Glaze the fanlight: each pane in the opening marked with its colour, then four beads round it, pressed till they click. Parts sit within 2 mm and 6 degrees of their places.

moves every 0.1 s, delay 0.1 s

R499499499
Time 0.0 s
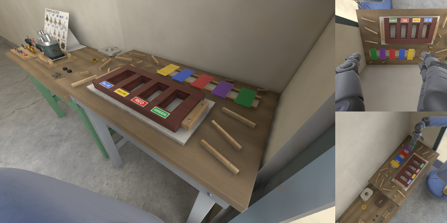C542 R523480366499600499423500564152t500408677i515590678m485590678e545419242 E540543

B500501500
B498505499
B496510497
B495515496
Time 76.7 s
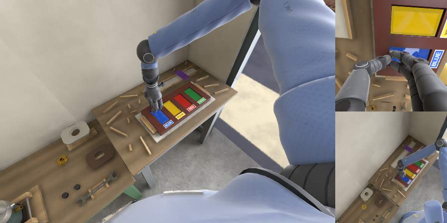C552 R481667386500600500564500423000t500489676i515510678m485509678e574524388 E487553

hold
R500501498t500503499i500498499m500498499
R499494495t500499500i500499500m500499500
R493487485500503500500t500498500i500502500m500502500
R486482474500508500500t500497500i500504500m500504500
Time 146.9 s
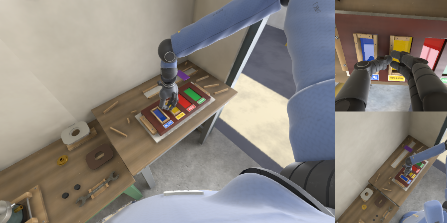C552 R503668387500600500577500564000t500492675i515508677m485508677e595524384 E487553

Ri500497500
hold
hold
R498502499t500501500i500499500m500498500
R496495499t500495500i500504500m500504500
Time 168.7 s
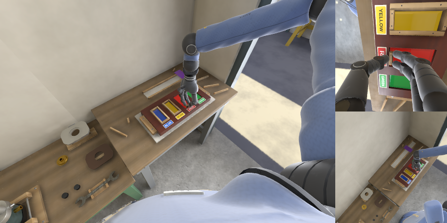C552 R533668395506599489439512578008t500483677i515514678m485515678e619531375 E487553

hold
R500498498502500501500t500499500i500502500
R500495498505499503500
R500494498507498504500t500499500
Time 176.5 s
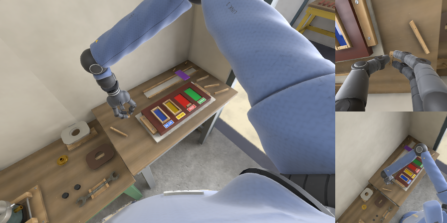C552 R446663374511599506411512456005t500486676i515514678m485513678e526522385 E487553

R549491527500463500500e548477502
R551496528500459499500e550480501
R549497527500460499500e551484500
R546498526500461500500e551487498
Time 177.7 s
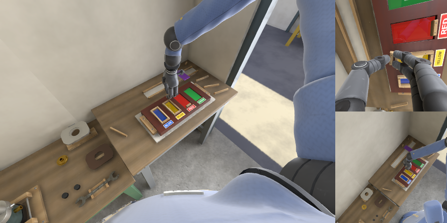C552 R506660409494599510551512415005t500486676i515514678m485513678e588501379 E487553

R527505515500489499500e539526497
R515509508e525528501
R504509502e511521503
R498504499501500500500
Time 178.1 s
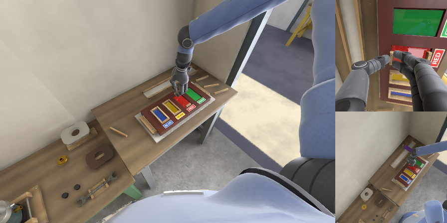C552 R516664415492599509564511424005t500486676i515514678m485513678e603511377 E487553

hold
hold
hold
R500499499
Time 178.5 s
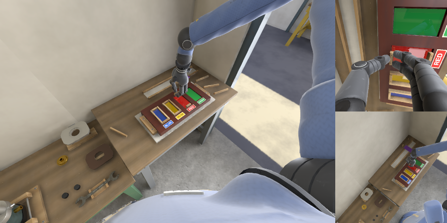C552 R516664415492599509564512424005t500486676i515514678m485513678e604511377 E487553

hold
R500499499
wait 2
R500501499500499499500e500507502
R500503499501499498500e500512503
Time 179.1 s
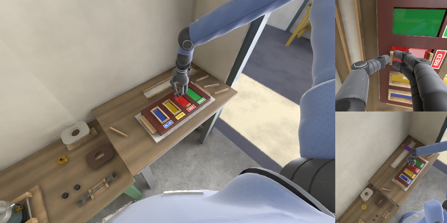C552 R516664415492599509564512424005t500486676i515514678m485513678e605511377 E487553

R500504499501499498500e502514503
R500503499e505515502
R500504498e505516502
R499505498e505517502
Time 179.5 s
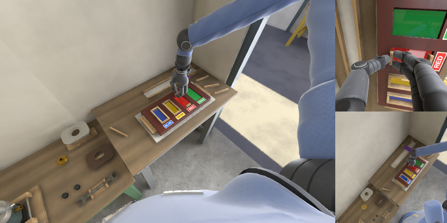C552 R517666415494599510565511425005t500486676i515514678m485513678e606517378 E487553

R499504499e504516502
R499503499e506515501
Re504511501
hold
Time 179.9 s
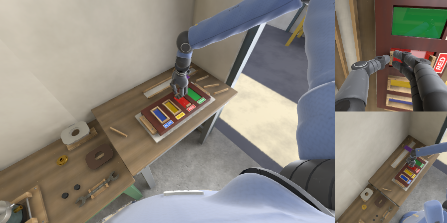C552 R517668415494599510565511425005t500486676i515514678m485513678e608521379 E487553

hold
hold
Rt500507497i500494498m500495498
Rt500502499i500498499m500498499
Rt500499500i500501500m500501500
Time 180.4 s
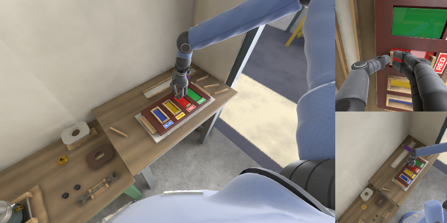C552 R517669415494599510565511425005t500486676i515514678m485514678e608523379 E487553

Rt500498500i500502500m500502500
Rt500497500i500503500m500503500
hold
Rm500501500
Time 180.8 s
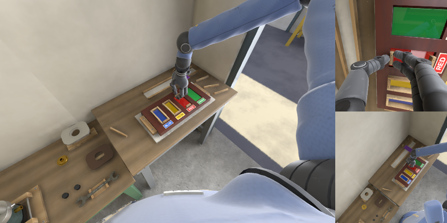C552 R517669415494599510565511425009t500484676i515516678m485516678e608523379 E487553

Ri500499500
R499499499500500499500i500499500
R499497499497500498500t500498500e497505502
R499494499494501497500e493509504
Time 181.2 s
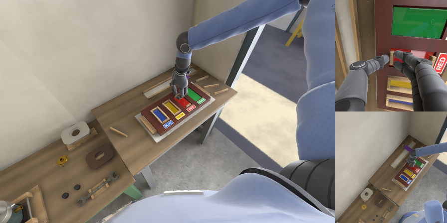C552 R517669415495599509565510425012t500483676i515517678m485517678e608523379 E487553

R499494499494501496500e491510505
R498494500495501497500i500501500e493508504
R498497499497501498500
R499498498
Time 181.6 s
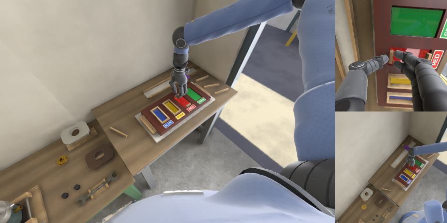C552 R517666415500600500564501423013t500481676i515517678m485517678e605525380 E487553

hold
hold
Rt500503500i500496500m500496500
Rt500504500
Ri500496500m500495500
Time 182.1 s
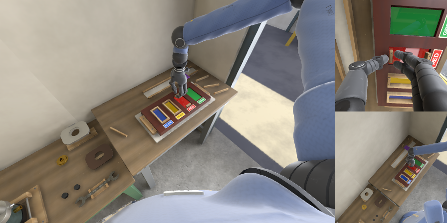C552 R517666415500600500564500423013t500482676i515517678m485517678e604525381 E487553

Rt500504500i500495500m500495500
Rt500504500m500495500
Rt500504500i500495500m500495500
Rt500504500i500495500m500496500
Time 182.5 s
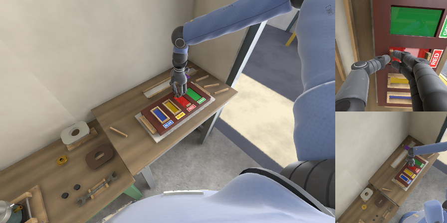C552 R517666415500600500564500423002t500487676i515512678m485511678e604525380 E487553

Rt500499500i500499500m500499500
Rt500504498i500498498m500497498
R499500499t500505498i500497498m500496498
R499502498i500496499
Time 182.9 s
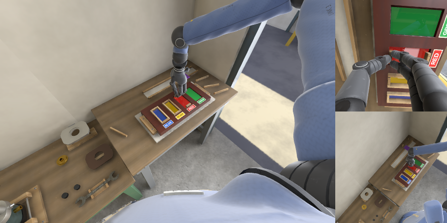C552 R517666415500600500564500423000t500490675i515508677m485507677e604525381 E487553

R499505498
R499509498
R499509498
R499508498499500500500
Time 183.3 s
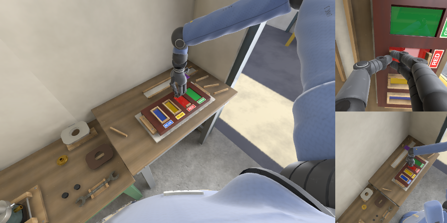C552 R516667416500600501564501423000t500491675i515507677m485507677e604525381 E487553

hold
hold
R499501497t500501500i500499500m500499500
R495493495t500495501i500505501m500505501
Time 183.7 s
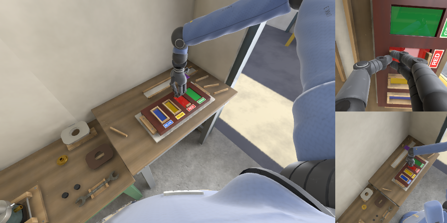C552 R517667416500600500564500423000t500491675i515507677m485507677e604526381 E487553

R483486487500498500500t500489501i500511501m500511501
R470481478500494500500t500487501i500513501m500513501
R457485468501483501500e472489507
R449492462501471501500
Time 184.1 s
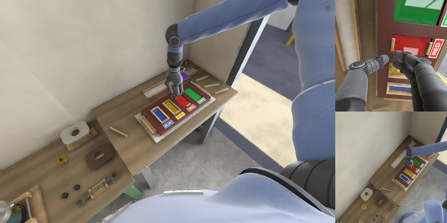C553 R508662408500600500569501428014t500480676i515517678m485517678e601523381 E487553

R445497461501462502500
R445499461501457502500m500501500
R446499461501456503500e456494507
R445498461500455503500e454494506
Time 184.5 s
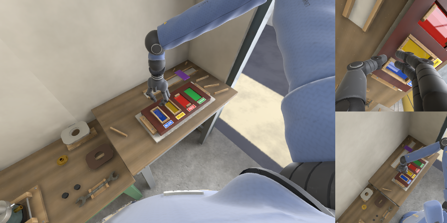C552 R485661392497600501598503478020t500478676i515520678m485520678e583519385 E487553

R445498460499455503500e452495504
R445499460499455503500e450496502
R445499461498455503500e448497500
R445499461498455503500e445497498
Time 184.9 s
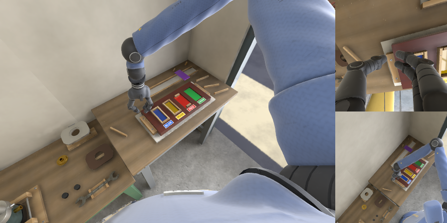C552 R461661375494600497589507545020t500478676i515520678m485520678e560515387 E487553

R446500462498459503500e443497495
R449501464498465502500e444500493
R458505470499477501500
R468509475499488501500
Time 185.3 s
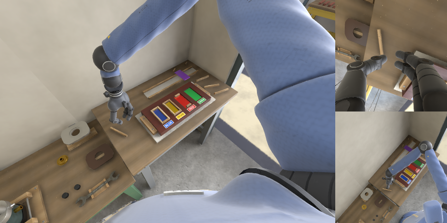C552 R439662359495599490550511586020t500478676i515520678m485520678e535513384 E487553

R481511485499495501500
R492510493
R498505498
R499501498
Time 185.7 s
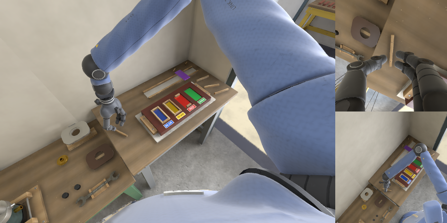C552 R432667353495599489544512589020t500478676i515520678m485520678e524518383 E487553

hold
hold
R498505497
R498512496
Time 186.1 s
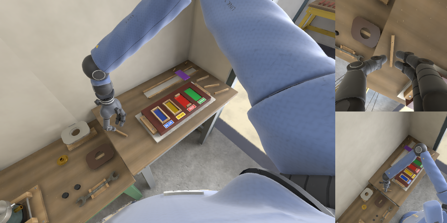C552 R432667353495599489544512589020t500478676i515520678m485520678e524518383 E487553

R498519496
R498521497
R499519497
R499515498
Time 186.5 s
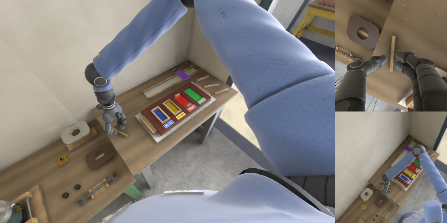C552 R431676352495599489544512589020t500478676i515520678m485520678e521526384 E487553

R499510499
R500506499
hold
hold
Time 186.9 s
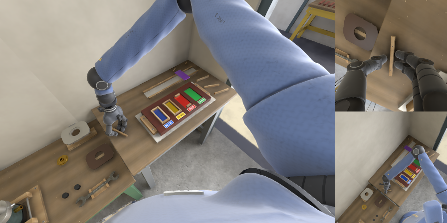C552 R431679352495599489544512589019t500478676i515520678m485519678e520528384 E487553

Rt500504500i500497500m500497500
Ri500496500m500496500
Rt500504500
R499501498t500504500i500496500m500496500
Rt500504501i500496501m500497501
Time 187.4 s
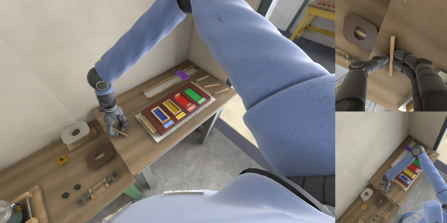C552 R431679352495599489544512589012t500482676i515516677m485516677e520528384 E487553

Rt500504501m500497501
Rt500499500i500501501m500496501
Rt500503498i500499499m500499499
Rt500507496i500496498m500496498
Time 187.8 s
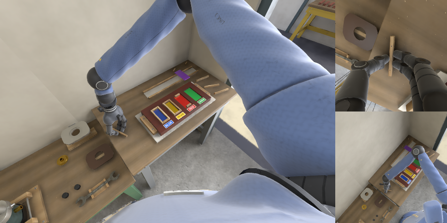C552 R431679352495599489544512589008t500484678i515514678m485514678e520528384 E487553

Rt500511495i500493497m500495497
R500499498t500510496
R500493498
R500484499t500508497
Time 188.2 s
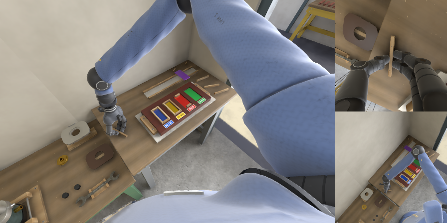C552 R431679352495599489544512589006t500485676i515513677m485513677e520528384 E487553

R501471501m500494498e507478498
R504463503500501500500
R516464509500502500500
R530472516500503500500
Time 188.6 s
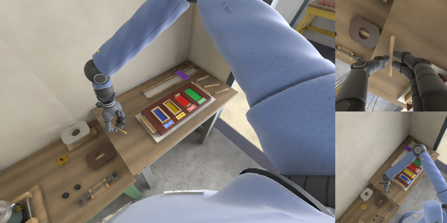C552 R432669353494599489545512589006t500485676i515514677m485513677e524519383 E487553

R545482523500505500500
R554491528500507499500
R558497530500508499500e559495504
R557498529500509500500e559495501
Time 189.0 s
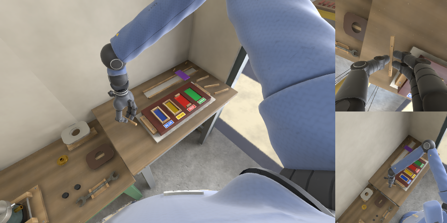C552 R450660363493599490551512585006t500485676i515514677m485513677e545512386 E487553

R557499529500509499500e559497499
R557499529500509499500e557499496
R557499530500509499500
R557498530500509499500
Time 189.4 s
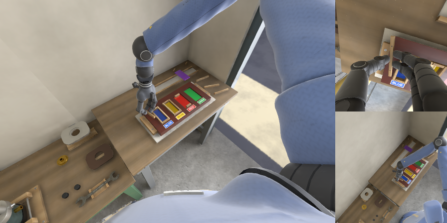C552 R475660376492599491562512577006t500485676i515514677m485513677e571510385 E487553

R558499529500509499500
R558499529500508499500e553500487
R554499528501507500500e546500486
R550499526501506499500e541503487
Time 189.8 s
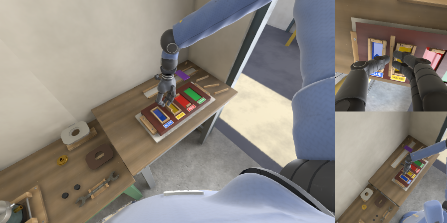C552 R500660390491599491572512568006t500485676i515513677m485513677e595510380 E487553

R541501521500504499500e539518490
R530504515e535529493
R517508508e523528497
R505509503e509522501
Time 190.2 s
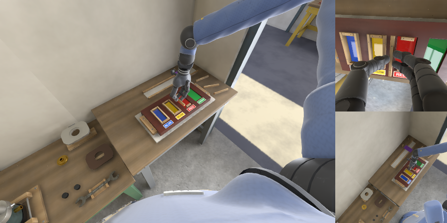C552 R519661400491599492576512564006t500485676i515513677m485513677e613516375 E487553

R499505500501500499500
hold
hold
hold
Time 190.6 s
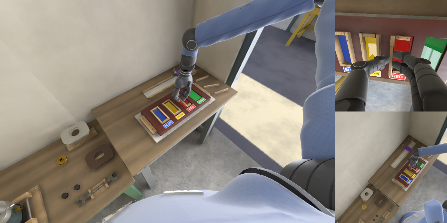C552 R520664401491599492576512564006t500485676i515513677m485513677e616521375 E487553

R500500499498500500500e501508501
R500502500496500499500e500514503
R499505501496500498500e497516505
R498506499497500498500e496515505
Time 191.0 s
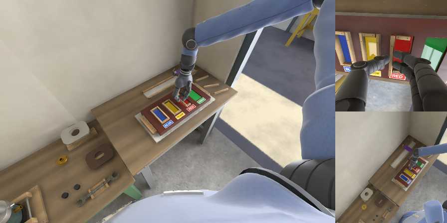C552 R521664401492599490576513563006t500485676i515513677m485513677e616523376 E487553

R499505499498500499500
R500504499
R499502500
R498500500502500501500
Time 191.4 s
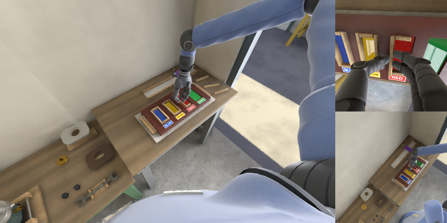C552 R521668401493599486576514563006t500485676i515513677m485513678e614528377 E487553

R499500499503500502500
R500501498504500503500
R500500498503500503500
R500499498502500502500t500507498m500493497
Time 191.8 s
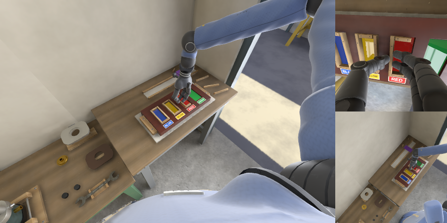C552 R520668401491599490576514564006t500485676i515513677m485513677e617529376 E487553

R499498498
hold
hold
hold
